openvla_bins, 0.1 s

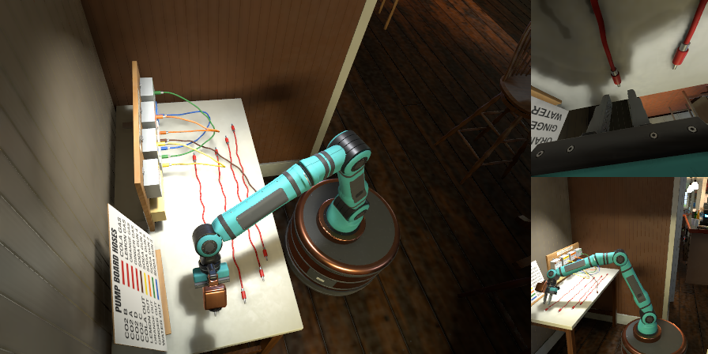R -171 407 1133, 5 94 33, 96 -13 24, 27. Camera 1229, 12 -58 -81

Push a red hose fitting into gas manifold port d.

128 131 131 118 130 125 64
